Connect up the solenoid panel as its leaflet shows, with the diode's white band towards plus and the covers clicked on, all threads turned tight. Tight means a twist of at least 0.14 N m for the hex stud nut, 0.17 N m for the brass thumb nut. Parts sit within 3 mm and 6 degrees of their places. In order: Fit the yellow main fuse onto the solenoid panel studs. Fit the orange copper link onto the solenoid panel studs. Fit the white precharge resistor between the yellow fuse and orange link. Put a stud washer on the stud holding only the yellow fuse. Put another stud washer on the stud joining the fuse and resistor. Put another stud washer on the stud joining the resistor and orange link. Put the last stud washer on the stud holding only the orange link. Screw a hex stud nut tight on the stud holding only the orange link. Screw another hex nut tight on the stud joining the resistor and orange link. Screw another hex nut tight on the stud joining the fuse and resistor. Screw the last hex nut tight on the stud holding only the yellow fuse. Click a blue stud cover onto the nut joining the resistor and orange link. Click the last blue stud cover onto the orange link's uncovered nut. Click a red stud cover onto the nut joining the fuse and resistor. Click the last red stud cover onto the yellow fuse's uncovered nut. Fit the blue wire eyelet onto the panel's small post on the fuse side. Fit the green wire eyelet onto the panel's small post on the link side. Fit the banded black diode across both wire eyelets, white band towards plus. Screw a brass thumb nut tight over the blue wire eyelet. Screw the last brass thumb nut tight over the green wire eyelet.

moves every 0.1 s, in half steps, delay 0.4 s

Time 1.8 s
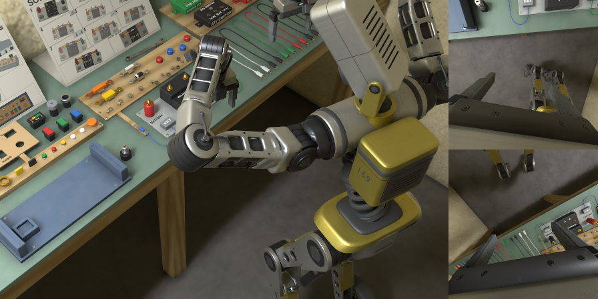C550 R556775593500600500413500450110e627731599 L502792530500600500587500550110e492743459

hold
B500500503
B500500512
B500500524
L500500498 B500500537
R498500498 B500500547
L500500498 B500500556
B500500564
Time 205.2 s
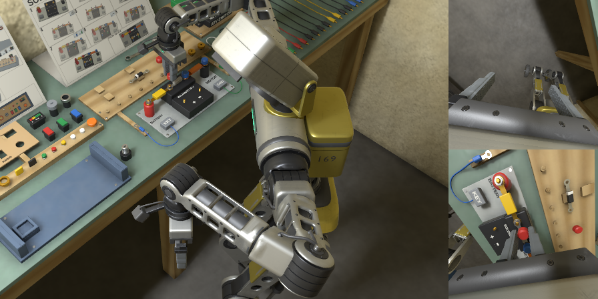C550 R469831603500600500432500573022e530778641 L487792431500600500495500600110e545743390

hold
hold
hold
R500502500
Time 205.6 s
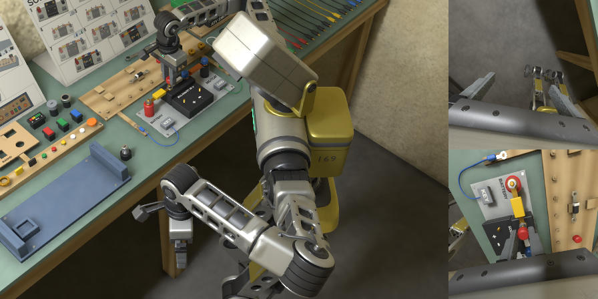C550 R468831601500600499426500567022e528779641 L487792431500600500495500600110e545743390

hold
R500500500
hold
R500502500
R500514498
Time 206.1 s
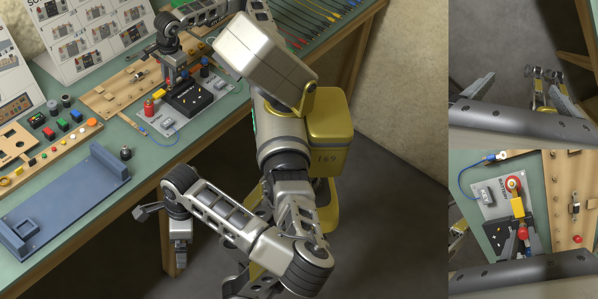C550 R468831601500600499426500567022e528779641 L487792431500600500495500600110e545743390

R500526498
R500526500
R500520500
R500518500
R500522500
R502522500
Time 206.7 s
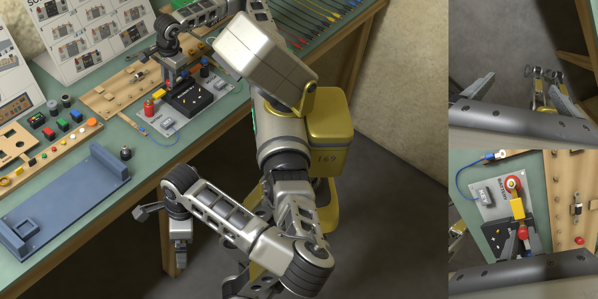C550 R468834600500600500426500567022e528780641 L487792431500600500495500600110e545743390

R502520500
R502510500
R502500500
R502498500
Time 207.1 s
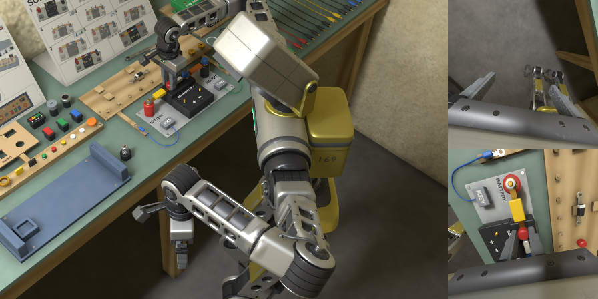C550 R468836600499600500426500567022e528780641 L487792431500600500495500600110e545743390

R502496500500500500500
hold
hold
R502496500500500500510
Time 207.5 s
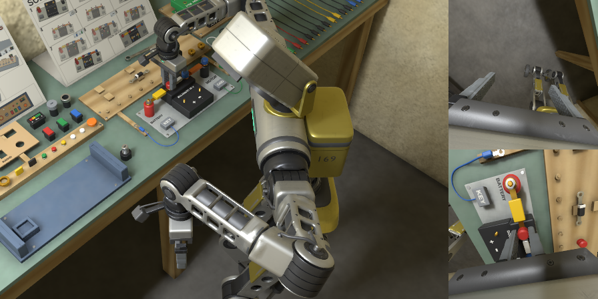C550 R468836600500600500426500567022e528780641 L486792431500600500495500600110e545744390

R502496500500500500508
hold
hold
R498490500
R500472500
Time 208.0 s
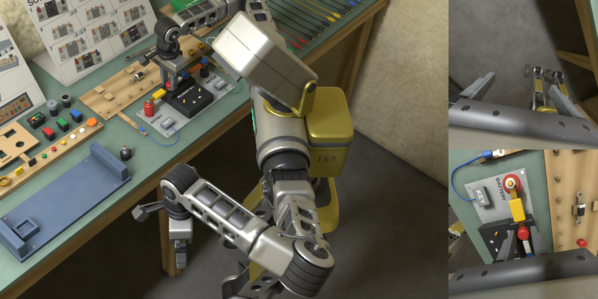C550 R468836600500600500426500567032e528780641 L487792431500600500495500600110e545743390

R495470521
R485484559
R479502586
R476518593
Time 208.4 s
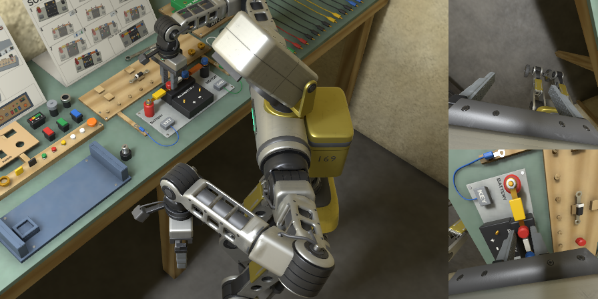C550 R468834600500600500426500567030e528780641 L487792431500600500495500600110e545743390

R475528591
R477534590
R477536590
R477536588
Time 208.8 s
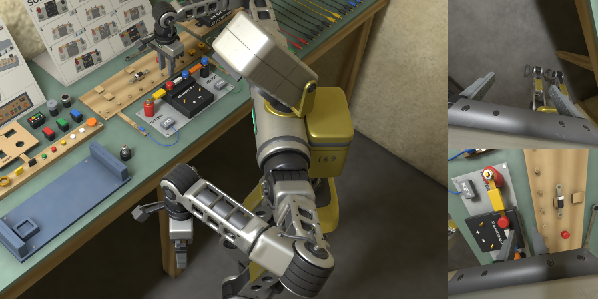C550 R465832614500600500426500568030e531776642 L487792431500600500495500600110e545743390

R481532574
R486524555
R491514534
R496506515
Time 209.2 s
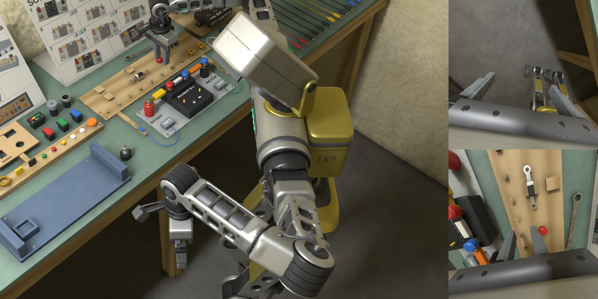C550 R460839634500600499426500567030e532777642 L487792431500600500495500600110e545743390

R498500502
hold
hold
hold
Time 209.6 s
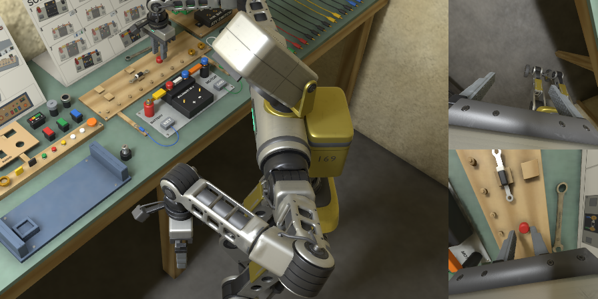C550 R457844645500600499426500567030e529780641 L487792431500600500495500600110e545743390

hold
R498498500
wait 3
R500514500
R500526498
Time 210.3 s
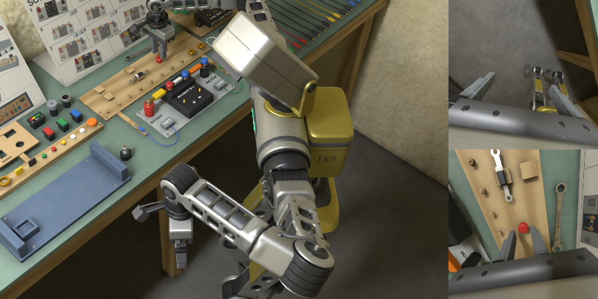C550 R457843645500600500426500567030e529780641 L487792431500600500495500600110e545743390

R500528500
R500522500
R500512500
hold
hold
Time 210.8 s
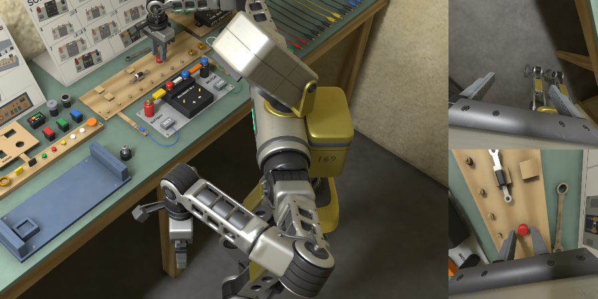C550 R457846644500600500426500567030e528781641 L487792431500600500495500600110e545743390

R500500500500500500470
hold
R500500500
hold
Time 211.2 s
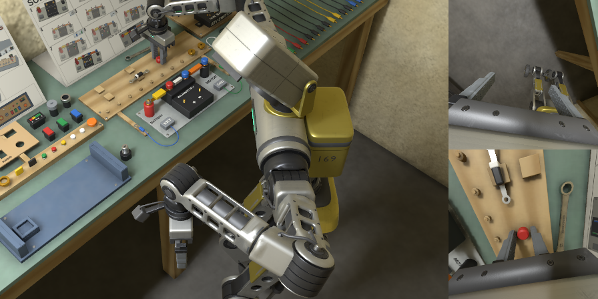C550 R457849644500600500426500567030e528782641 L487792431500600500495500600110e545743390

R500496500
R500480500
R499464494
R498460460
R496464424
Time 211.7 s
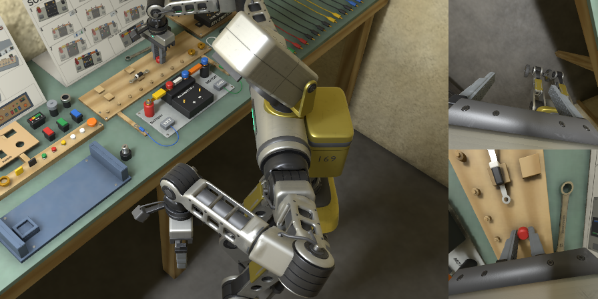C550 R457849644500600500426500567022e528782641 L487792431500600500495500600110e545743390

R493468404
R492474398e479510497
R494476398
R495474400
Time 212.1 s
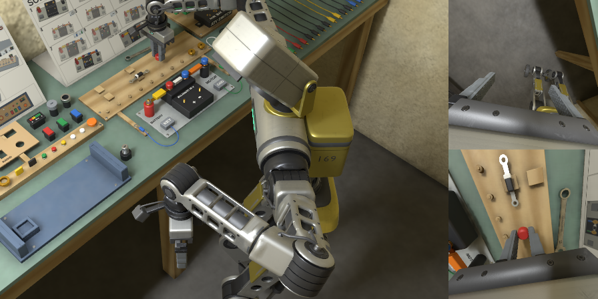C550 R457842638500600500426500567022e529780641 L487792431500600500495500600110e545743390

R495476400
R492478398
R492484398
R493490402
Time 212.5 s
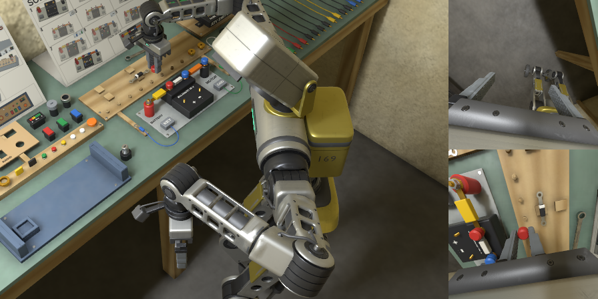C550 R455836616500600500426500567022e525783640 L487792431500600500495500600110e545743390

R496494422
R498498446
R500500472
hold
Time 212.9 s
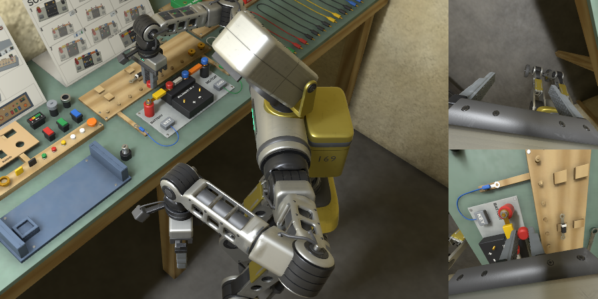C550 R454831594500600500426500567022e513790636 L487792431500600500495500600110e545743390

hold
hold
hold
hold
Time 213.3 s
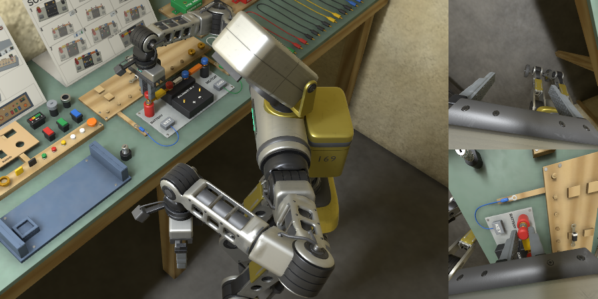C550 R453831584500600500426500568022e505794631 L487792431500600500495500600110e545743390

R500502500
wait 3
R500514500
R500526500
R500526502
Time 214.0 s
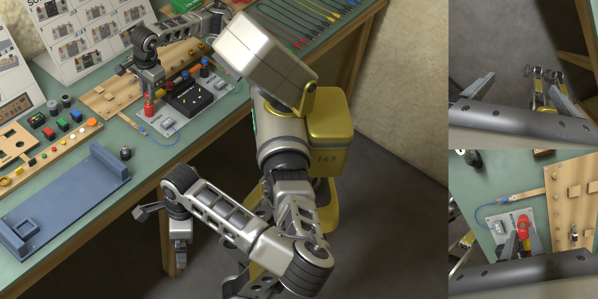C550 R453831584500600500426500567022e505794631 L487792431500600500495500600110e545743390

R500520502
R500518500
R500520500
R500522500
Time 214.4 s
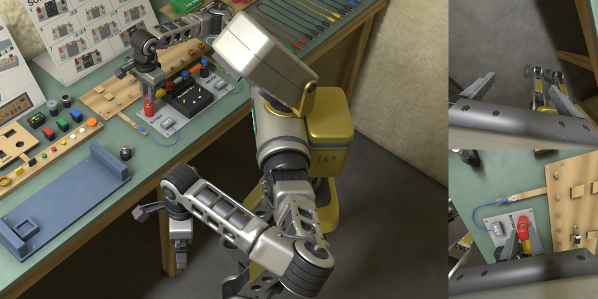C550 R453835584500600500426500567022e506795631 L487792431500600500495500600110e545743390

R500520500
R500510502
R500500502
R500498502
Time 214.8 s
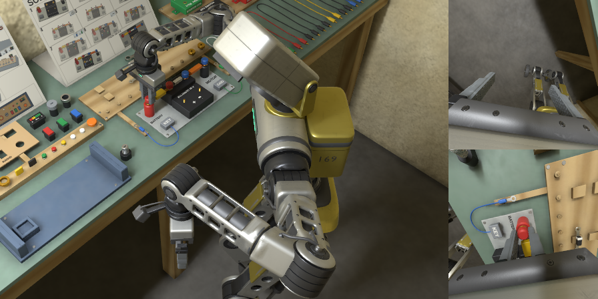C550 R453836584499600500426499568022e506795631 L487792431500600500495500600110e545743390

R500498500
hold
hold
R500498500500500500510
R500498500500500500507
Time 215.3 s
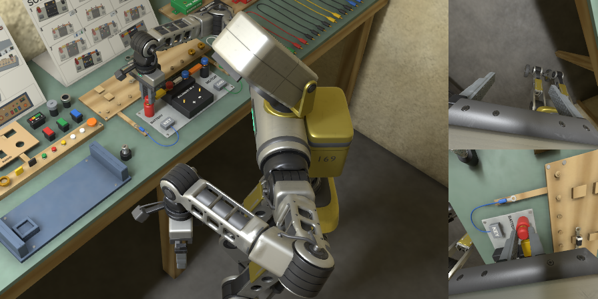C550 R453836584500600500426500567022e506795631 L487792431500600500495500600110e545744390

hold
hold
R500498500
R500486500
R500476500
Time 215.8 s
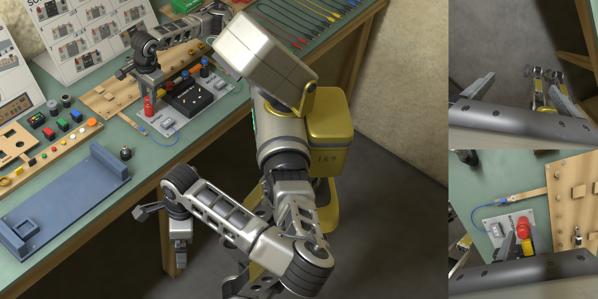C550 R453835584500600500426500567029e506795631 L487792431500600500495500600110e545743390

R502482500
hold
R500498502
hold
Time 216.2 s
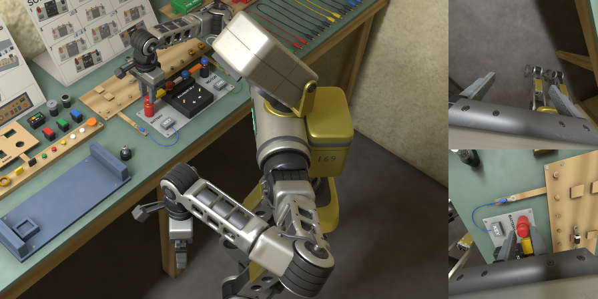C550 R453833584500600500426500568029e506795631 L487792431500600500495500600110e545743390

hold
hold
R500500500500500500471
hold
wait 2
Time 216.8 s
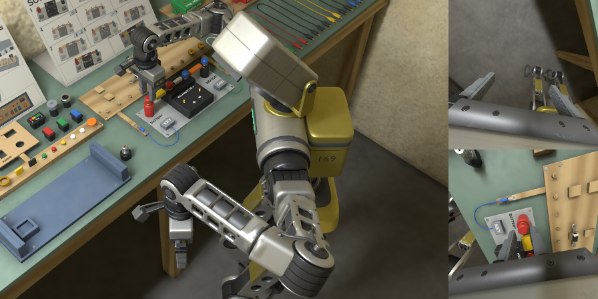C550 R453832584500600500426500567029e506794631 L487792431500600500495500600110e545743390

R500506500
R500518500
R500526500
R500528500
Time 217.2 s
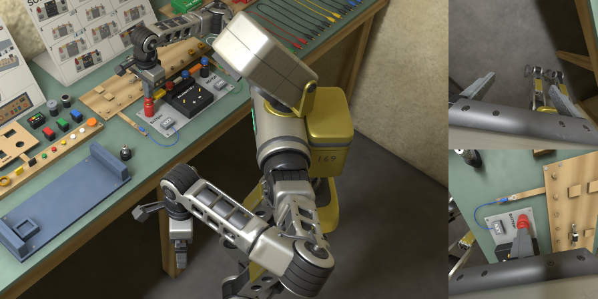C550 R453832584500600500426500567000e506794631 L487792431500600500495500600110e545743390

R500534500
hold
R500522500
R500500500
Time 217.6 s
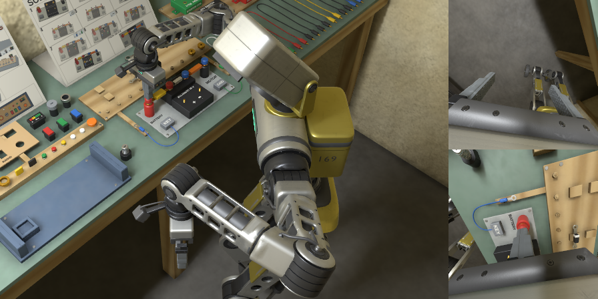C550 R453833584499600500426499568000e506794631 L487792431500600500495500600110e545743390

R500490500
R500488498
hold
hold
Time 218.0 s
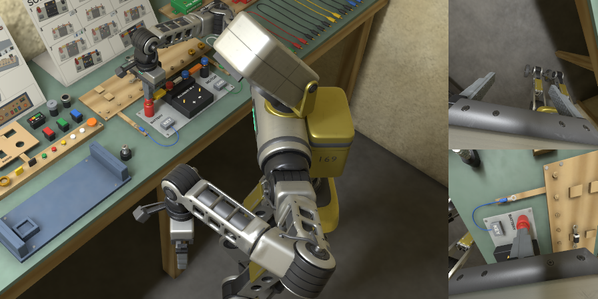C550 R453833584499600500426500567000e506794631 L487792431500600500495500600110e545743390

hold
R500500502500500500529
hold
R500500500
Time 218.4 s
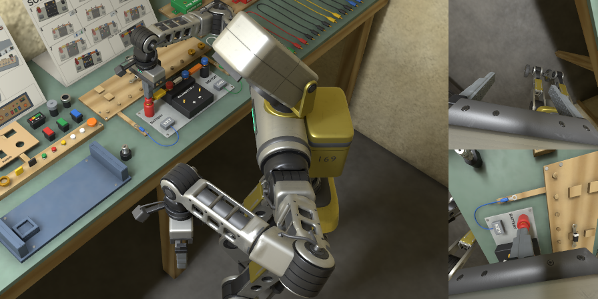C550 R453832584500600500426500567000e506794631 L487792431500600500495500600110e545743390

hold
R498506500
R498514500
R500520500
R500520500
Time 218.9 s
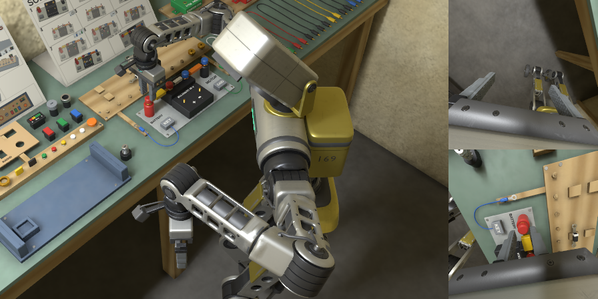C550 R453832584500600500426500567029e506794631 L487792431500600500495500600110e545743390

R500516500
hold
hold
hold
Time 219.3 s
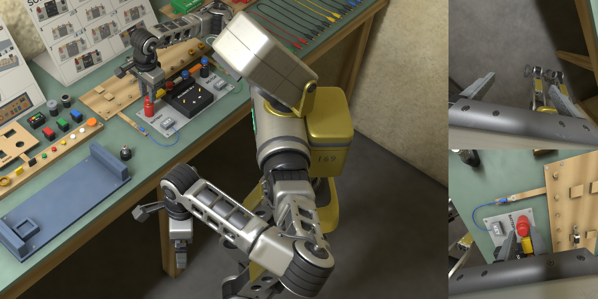C550 R453834584500600500426500567029e506795631 L487792431500600500495500600110e545743390

R500500500500500500471
hold
hold
hold
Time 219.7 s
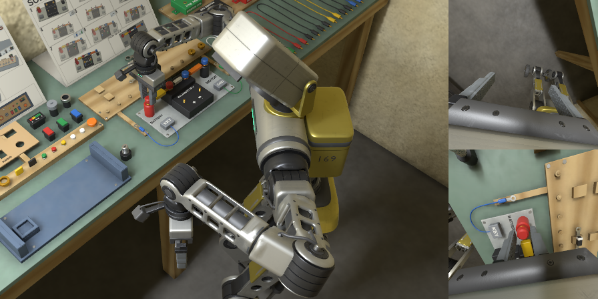C550 R453836584500600500426500567029e506795631 L487792431500600500495500600110e545743390

R500498500
hold
R500496500
hold
hold
R500496500500500500510
R500496500500500500507
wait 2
R500492500
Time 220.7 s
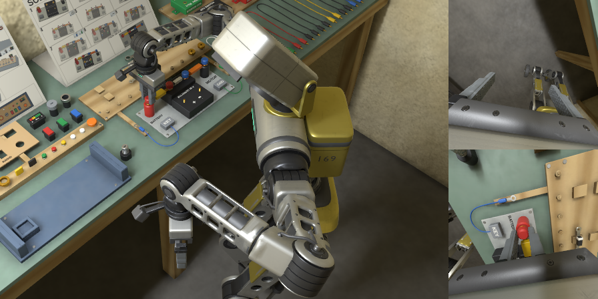C550 R453836584500600500426500567022e506795631 L487792431500600500495500600110e545743390

R500472500
R499466492500520500500e485488494
R494480477502558498500e476488489
R493494465502584498500e469490484
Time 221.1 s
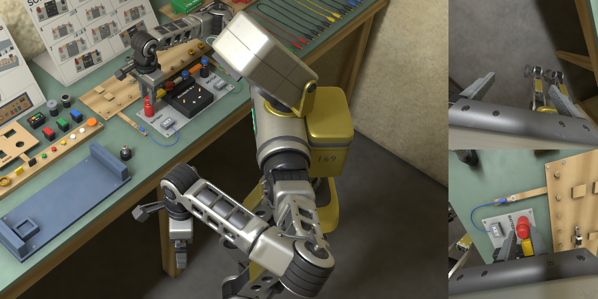C550 R453836584500600500426500567029e506795631 L487792431500600500495500600110e545743390

R490500463500594498500e471494484
R490504463500596500500
R490510463500596500500e475506480
R492526463500596498500e479504483
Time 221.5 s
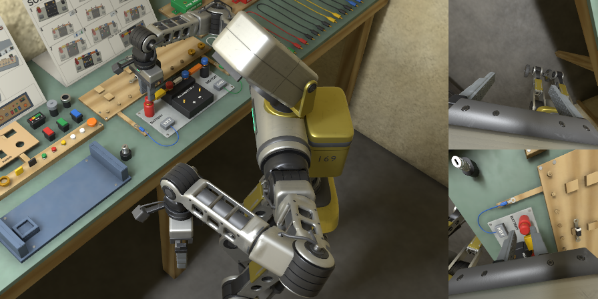C550 R453830582500600500441500581029e503793630 L487792431500600500495500600110e545743390

R490548463498594498500e483514482
R491558469498580500500
R494548477500560500500
R498530486500536500500
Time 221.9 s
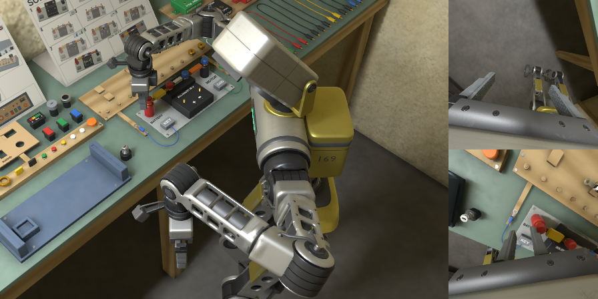C550 R451831574501600500509500600029e497793626 L487792431500600500495500600110e545743390

R499514494500516500500
hold
hold
R500516500500498500490
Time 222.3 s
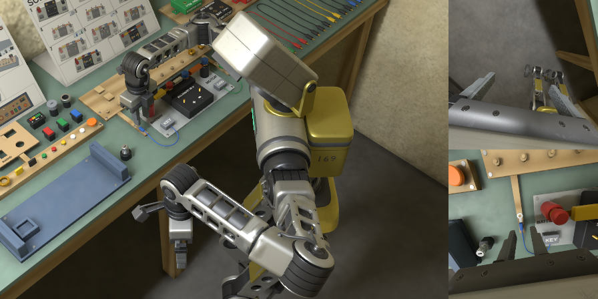C550 R449842567501600499563500578029e494797622 L487792431500600500495500600110e545743390

R500532500
R500532500
R500524500
hold
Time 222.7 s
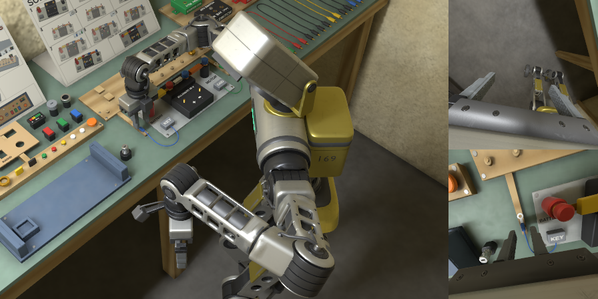C550 R449844566501600499569500573029e494798622 L487792431500600500495500600110e545743390

R500504500
hold
hold
R500500500500500500481
